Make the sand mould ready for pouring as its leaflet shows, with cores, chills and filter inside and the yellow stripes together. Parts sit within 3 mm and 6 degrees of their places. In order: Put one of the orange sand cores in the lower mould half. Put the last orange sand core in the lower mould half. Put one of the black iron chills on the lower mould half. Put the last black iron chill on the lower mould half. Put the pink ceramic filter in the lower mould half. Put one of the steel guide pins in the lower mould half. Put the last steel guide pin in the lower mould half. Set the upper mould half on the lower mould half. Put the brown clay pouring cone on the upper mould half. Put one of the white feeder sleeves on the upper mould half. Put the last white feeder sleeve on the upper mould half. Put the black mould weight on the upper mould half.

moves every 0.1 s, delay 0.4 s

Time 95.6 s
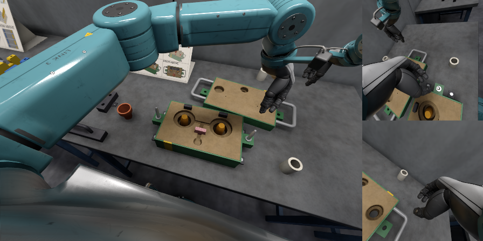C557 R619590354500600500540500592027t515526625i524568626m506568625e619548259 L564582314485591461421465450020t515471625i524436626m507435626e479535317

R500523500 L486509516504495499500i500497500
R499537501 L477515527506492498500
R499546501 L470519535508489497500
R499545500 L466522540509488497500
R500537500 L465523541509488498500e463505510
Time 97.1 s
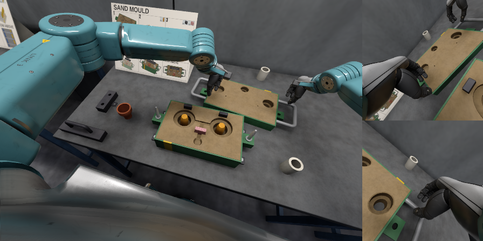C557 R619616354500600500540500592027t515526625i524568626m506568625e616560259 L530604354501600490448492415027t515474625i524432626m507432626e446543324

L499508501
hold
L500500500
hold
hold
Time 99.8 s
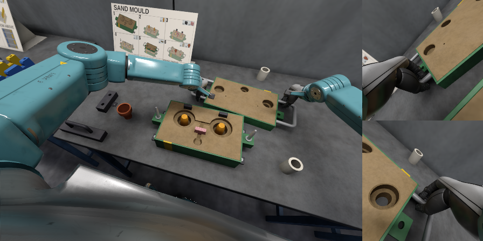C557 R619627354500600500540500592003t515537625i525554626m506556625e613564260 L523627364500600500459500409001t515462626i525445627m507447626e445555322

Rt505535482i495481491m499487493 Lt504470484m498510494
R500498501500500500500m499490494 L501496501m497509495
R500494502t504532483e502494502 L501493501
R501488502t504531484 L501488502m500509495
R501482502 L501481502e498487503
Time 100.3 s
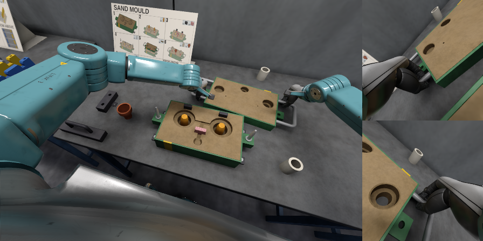C557 R619627354500600500540500591000t516541624i526552625m506550623e613564260 L522627363500600500459500409000t516457623i523449624m508451622e445555322

R501475501 L501475501
R500471500 L500473499501500499500
R498469499 L499471498
R498475500 L499476499
R499481500 L500482500
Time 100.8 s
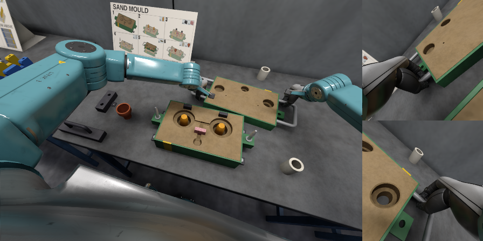C557 R619625353500600499541501591000t515542624i523553626m506550623e614562258 L522625363499600499459499409000t516457623i523448625m507452623e444552322

R499490498
L500492498
hold
hold
hold
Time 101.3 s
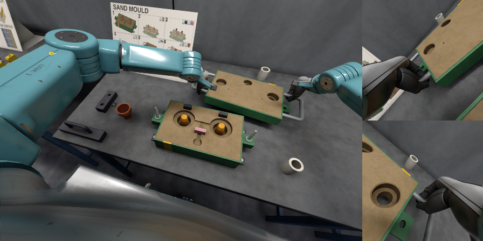C557 R619617353500600500541501591000t515542623i523553626m506550623e616559258 L522617363500600500460500409000t516457623i523448625m507452623e443549323

hold
hold
R498491497 L499492496
L499491496
R498491497
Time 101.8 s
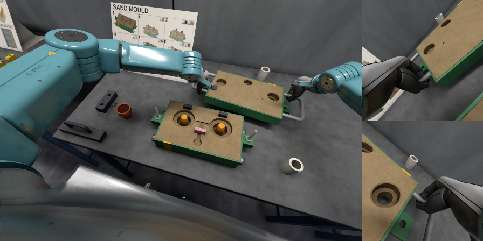C557 R619617354500600500541501591000t515542623i523553626m506550623e616559258 L522617363500600500460500409000t516457623i523448625m507452623e443549323

hold
hold
hold
B501500497
B502499490
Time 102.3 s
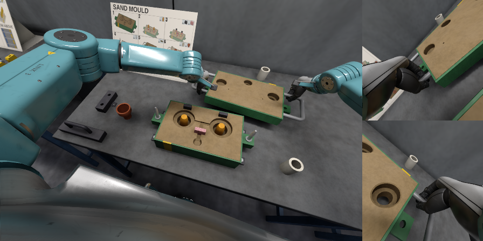C557 R619617353500600500541500591000t515542623i523553626m506550623e616559258 L522617363500600500460500409000t516457623i523448625m507452623e443549323

L500493498 B504498481
B505497473
B507496466
B508495459
B510495452
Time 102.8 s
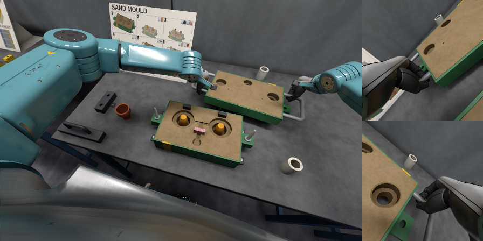C557 R619617353500600500541500591000t515542623i523553626m506550623e617559257 L522617363500600500460500409000t516457623i523448625m507452623e444549323

B511494446
B512493440
B513492434
B514492430
B514492426
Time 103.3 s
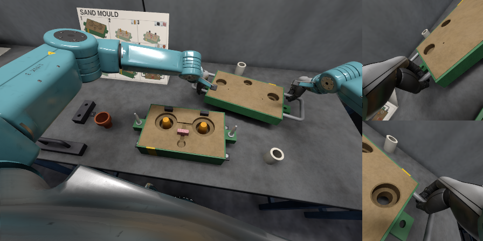C557 R619617353500600500541500591000t515542623i523553626m506550623e618559256 L522617363500600500460500409000t516457623i523448625m507452623e446549324

B515491423
B516490420
B516490419
B516490417
B516491417
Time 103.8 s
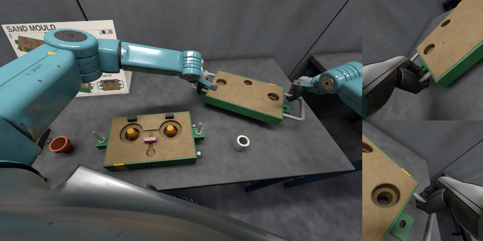C557 R619617353500600500541500591000t515543623i523553626m506550623e618559255 L522617363500600500460500409000t516457623i523448625m507452623e447549325

B516491418
B516491420
B515490421
B515491424
B514492428
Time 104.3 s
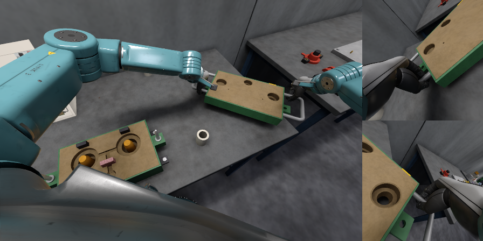C557 R619617353500600500541500591000t515543623i523553626m506550623e618559255 L522617363500600500459500409000t516457623i523448625m507452623e447549325

B513492433
B512493437
B512494443
B511494449
B509495456
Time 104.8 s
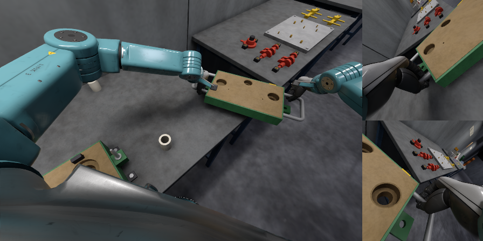C557 R619617353499600500541500591000t515543623i523553626m506550623e616559258 L522617363500600500459499409000t516457623i523448625m507452623e443549323

B507496462
B506497470
B505497478
B503498486
B501500493
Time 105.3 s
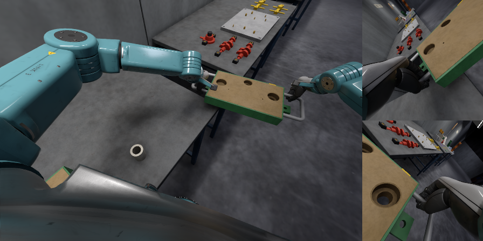C557 R618617353499600500541501591000t515543623i523553626m506550623e616559258 L522617363499600500460499409000t516457623i523448625m507452623e443549322

hold
hold
hold
hold
hold
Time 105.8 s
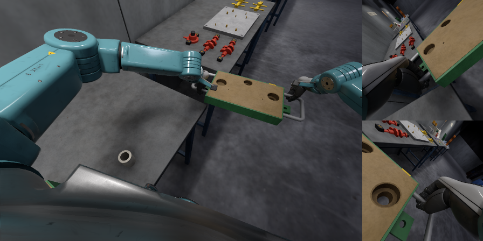C557 R618617353499600500541501591000t515543623i523553626m506550623e616559258 L522617363500600500460500409000t516457623i523448625m507452623e442549323

hold
hold
hold
R494492497 L494492499
R487492495501501500500 L487492499501501500500
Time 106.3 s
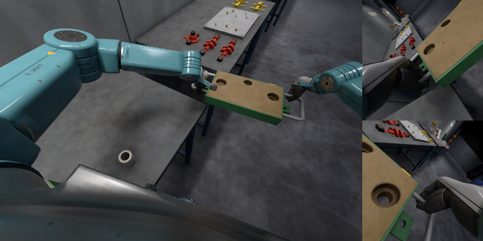C557 R618617353500600500541501591000t515543623i523553626m506550623e616559258 L522617363500600500460500409000t516457623i523448625m507452623e443549323

R476492493501502500500 L478492501501502500500
R469491492500503500500 L470492502501503500500
R461491491500503500500 L463492504500504499500
R457491490501504499500 L459492504500505499500e463494494
R454492489501504499500 L457492504501505500500e462492492
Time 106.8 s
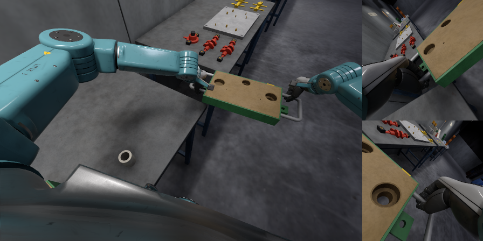C557 R614617352499600500542500591000t515543623i523553626m506550623e616560257 L518617363499600500458500409000t516457623i523448625m507452623e438549322

R454492489501504500500 L457491504501505500500e465492491
R454492489500504500500 L458491504501505500500e466492489
R455492490500504500500 L458491505501505499500e468491488
R454492490500504500500 L458492504500504499500e470492487
R454493489501505500500 L458492504500504500500e472494486
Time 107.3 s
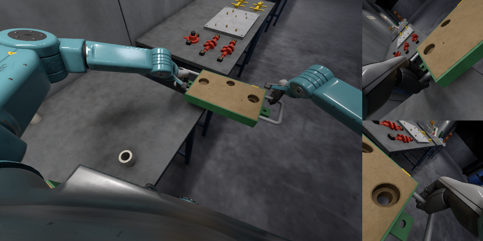C557 R595616348500600501548499588000t515543623i523553626m506550623e615562258 L500617366500600501452501412000t516457623i523448625m507452623e423548320

R454492489501505499500 L458491504501505500500e473492485
R454492489500504499500 L459491504501505499500e475491485
R454492490500504500500 L458492504501504499500e476492484
R454493490500504500500 L459492504501504500500e480494485
R454492490501504500500 L459491504501505500500e482495486
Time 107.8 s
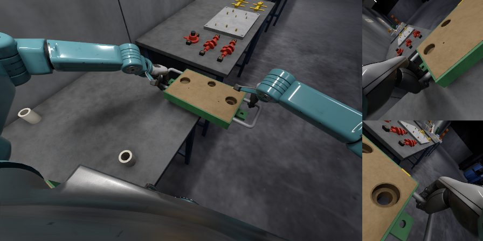C557 R569616343500600502556499583000t515543623i523553626m506550623e605566266 L476616369500600501444501417000t516457623i523448625m507452623e404544311

R454492489501504500500 L459491504501505499500e483496486
R453493489500504500500 L459492504501504499500e485498487
R453492490500504499500 L460491505501504500500e486499486
R454492490501504499500 L460491504501505500500e488500488
R453493489501504500500e460498512 L460493503501505500500e490502489
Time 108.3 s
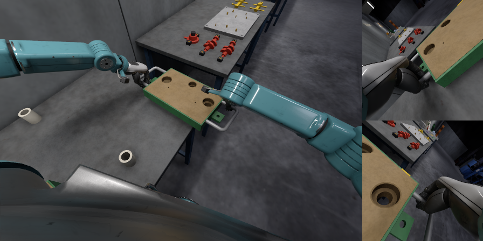C557 R545616338500600502563498578000t515542623i523553626m506550623e590570274 L455616372501600502438502422000t516457623i523448625m507452623e393541303

R454495489501504500500e461488513 L461493504501505500500e492503491
R456495490501504500500e461484512 L462494504501505500500e495503493
R461498491500504500500e462490507 L467497503501504500500e497504496
R467501492500503500500e466498502 L472500502501503500500e499505499
R478506493501502500500e475503499 L482504501501503500500e501506502
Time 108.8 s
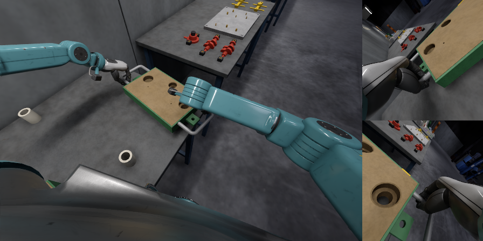C557 R521616334501600503569498573000t515543623i523553626m506550623e569570280 L434616375501600503432503427000t516457623i523448625m507452623e387543296

R487508495501501500500e485504498 L490506501e504506504
R496507496e493504498 L497505500e504505505
R499502498e497502499 L500501500e502503503
R501498498 Le500498501
hold
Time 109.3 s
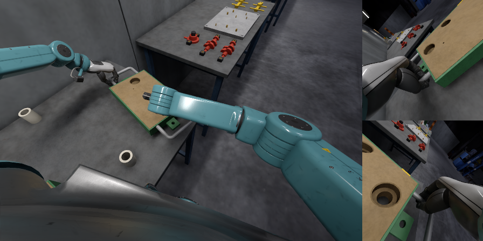C557 R507620331501600503572497569000t515542623i523553626m506550623e555569281 L421620377501600503428503431000t516457623i523448625m507452623e387545296

hold
hold
hold
hold
hold
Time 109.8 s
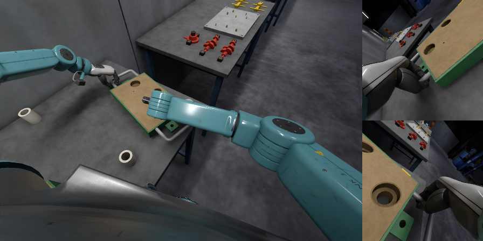C557 R506623331501600503572497569000t515542623i523553626m506550623e553571280 L421623377501600503428503431000t516457623i523448625m507451623e388547297

R502494498 L501492499
hold
L501491499
hold
L500492498
hold
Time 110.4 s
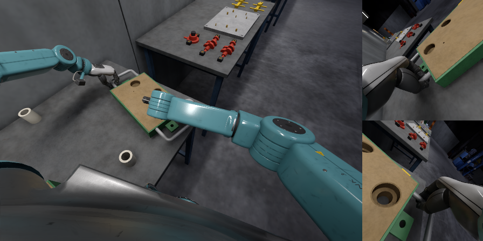C557 R506623331501600503572497569000t515542623i523553626m506550623e554571280 L421623377501600503428503431000t516457623i524448625m507451623e388546297

L500493498
R501495498501500499500 L500494498500501499500
R500497498 L500496498
R500498498e498499501 L500497499501500499500
R500498498e499499501 L500497499
R501499498e499500501 L500497498
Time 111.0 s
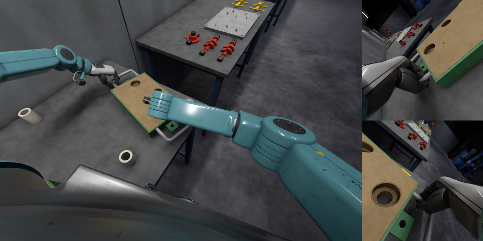C557 R507623331501600503572497569000t515542623i523553626m506550623e554571280 L421623377501600503428503431000t516457623i524448625m507451623e388547297

R501499498e499500500 L500497498
R501499498e499500500 L500497499
R500498497e499500500 L500497499
R500500497e500500501 L500497498
R501501497e500501501 L500498498
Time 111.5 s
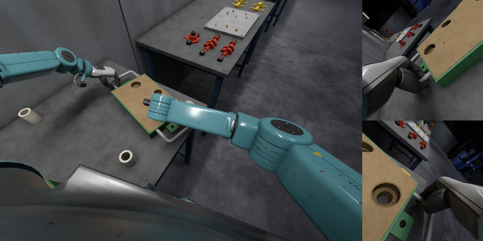C557 R507626331502600504573496569000t515542623i523553626m506550623e553572279 L421626377502600504427504431000t516457623i524447625m507452623e389548297

Re499501500 L500499499
L500500499
Lt503470484i496516493
hold
hold
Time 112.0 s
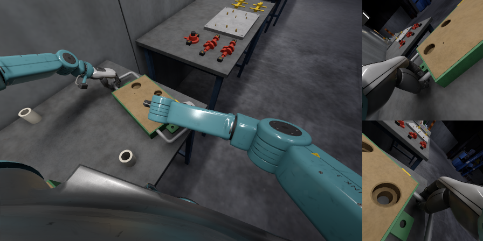C557 R506627331502600504573496569000t515543623i523553626m506549623e552572280 L421627378502600504428505431000t516456623i524448625m507452623e389549298

Rt503524488i497484493m500493496 Lt502477489i497513494m498506496
Rt502517492i498488495m500497498 Lt501484493i498510496m498503498
Rt501513495i497490496m500499499 Lt500488495i498507497m499501499
Rt500510497i496492497m499500500 Lt500491497i498506498m501500500
Rt499507498i498492498m500500501 Lt500493498i498505498m501499500
R500506498499500500500t500505498i499494498 L500506498t500495499i499504499
Rt500502499i499497499m500500499 Lt500498500i500502500
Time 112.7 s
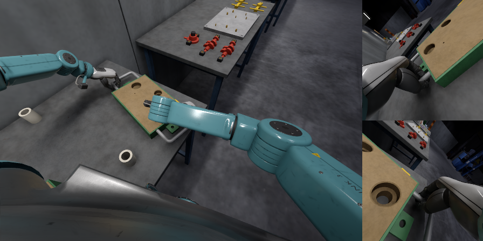C557 R506627331502600504573496569000t516543623i525554626m506550623e553572280 L421627378503600504428505431000t516456623i525447625m505452623e389549298

R500505498t500500499i499500499 Lt500500499i500499500
Rt500498500i500502500m500501499 Lt500502500m499500500
Rt500497500i500503500m500502500 Lt500503499i500498499m500498500
Rt500497500i500503500m500503500 Lt499503500i500497500m500497500
Rt500494501i500507500m500507501 Lt499507500i500494500m500493501
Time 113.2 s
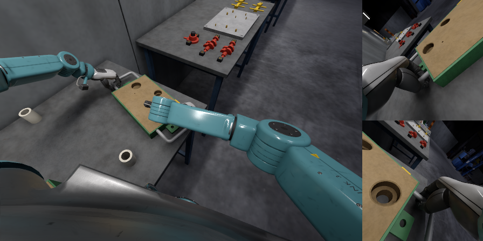C557 R506628331502600504573496568000t516543623i524554626m506551623e552572280 L421629378503600504427505431000t517457624i525447626m506450623e390550299

Rt499488501i500510500m500512502 Lt499512501i500490500m500487501
Lt499511501i500491500m500488502
Rt499492500m500507501
Lt499505501
Rt500498500 Lt499504500m500498500
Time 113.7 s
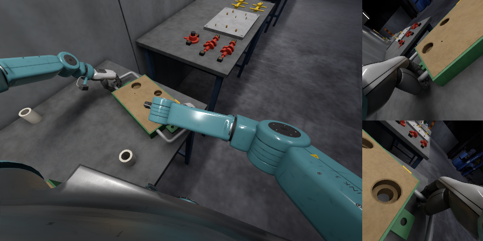C557 R506629331502600503573496569006t516538624i524560626m506557623e552573280 L421629378502600504427505431004t516462623i524441625m506445623e390550299

R500498500 L500499500t499504500i499500500
R500491500 L500491500t500504500m500499500
R500481500 L500482500t500501500
R501473500500499500500e506487507 L501473500500499500500t500499500
R505470500500497500500t500499500i500501499m500502500e512485508 L505469500500497500500t500500501i500498500m500499500
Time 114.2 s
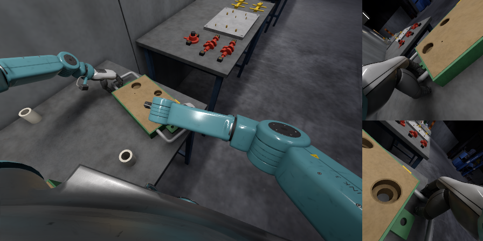C557 R506629331502600503573496569024t515528624i524567626m506566625e552573280 L421629378502600504427505431022t515472624i524434625m506434625e390550299

R519475498500494500500e528489506 L517472499500493500500
R533482496500491500500i500501500e544493502 L530480497499490500500m500499500
R546490496500488500500e557495497 L543487495499488500500
R552495496500487500500e563495491 L551493494500486500500
R556498495499486500500e566494484 L555497494500485500500
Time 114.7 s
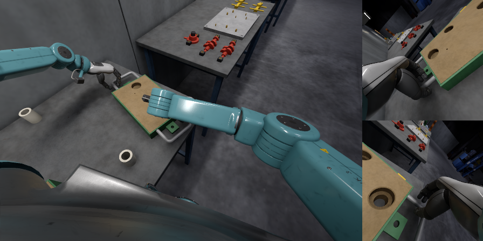C557 R507619331502600504571496570024t515527624i524567626m506566625e555568282 L422619378502600504429505430025t515474624i523434625m506433625e387545296

R557498494499485500500e565491478 L557498494500484499500
R558499494500485500500e563489472 L557499493500484499500
R558499494500486500500e559488466 L556499491501484499500
R557499494500486500500e555487461 L553499487501484499500
R557499494500485500500e549485458 L551499483500484499500
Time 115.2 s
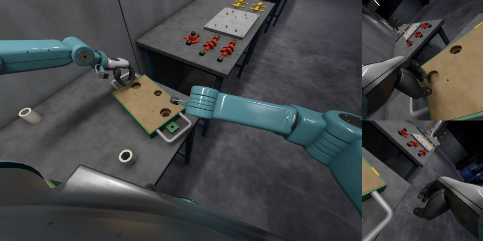C557 R533613329501600504553496585026t515526624i524568626m506568625e591564277 L446613375500600504448503415027t515475625i524432625m506432625e391540302

R557500494500485500500e544484455 L550501477500484500500
R556499495500486500500 L549500473500484500500
R549499495500488500500 L546500468500484500500
R540499496500490500500 L543500464500484500500
R529499497500493500500 L540501461500485500500e547508515
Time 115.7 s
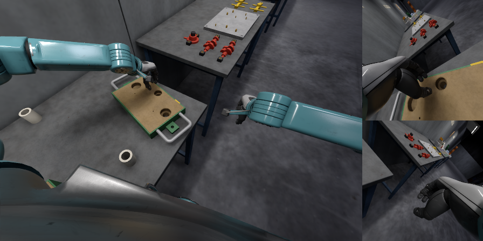C557 R560613326500600504531496595026t515526624i524568626m506568625e614559261 L472612369500600504471504404027t515475625i524432625m506432625e402542311

R519499498500496500500 L538501458500485500500e549508512
R510500499500498500500 L535500456500484500500e551512508
L533500454499484500500e553514504
L531500454499485500500e554514500
L530500455500485500500e556505498
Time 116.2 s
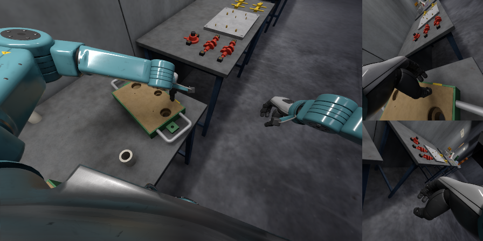C557 R583613324499600504511496599026t515526624i524568626m506568625e628553243 L495613353499600504499504400027t515475625i524432625m506432625e424547321

L526501460500487501500e553495496
L521500467500489501500e545489495
L515500476499492500500e532490495
L510500484499495500500e520494496
L505500493500497500500e511497497
